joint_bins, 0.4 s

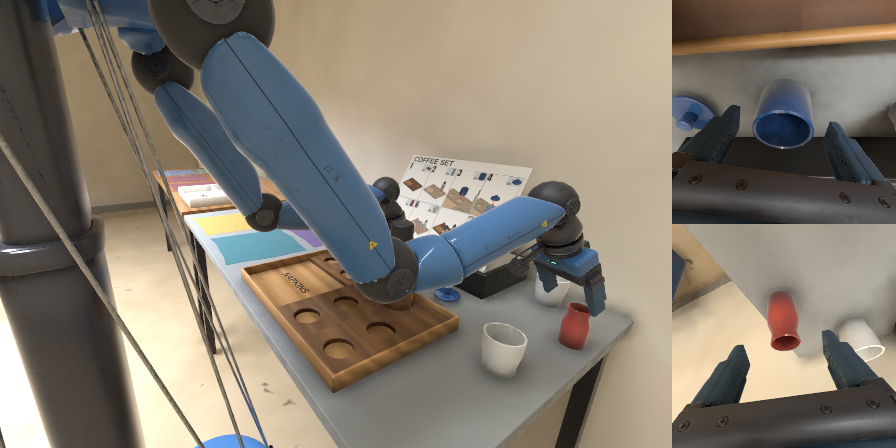R joints 14 28 83 0 -81 1, 687 -370 920, 48 -13 -87, 26 97 0, 82. L joints -20 25 80 -2 -85 5, 627 26 859, 33 -9 -94, 26 97 0, 94. Torso joints 672. Base. Camera -14 -579 1233, 53 80 -30, 84 -55 2

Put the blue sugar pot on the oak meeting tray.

128 128 128 128 128 128 223 128 130 111 128 143 128 255 128 128 128 128
